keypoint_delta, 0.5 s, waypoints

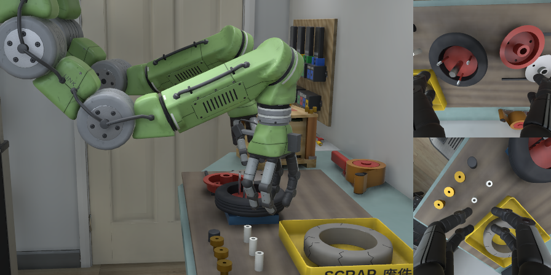R 122 323 901, 0 100 1, 64 -1 77, 33, tips 19 -25 147, 18 24 147, -18 24 146, -18 -24 147. L 100 299 1165, 16 99 1, -4 0 100, 126, tips 19 93 134, 18 -94 134, -18 -93 134, -18 93 134. Base. Camera 442, 0 22 98, 100 -1 0

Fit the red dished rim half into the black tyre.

R500500501497500496503500503t500501500i500500500m500500501r500500501 L479548591592501435374502518t500480512i500521512m500523512r500478512 B500500500
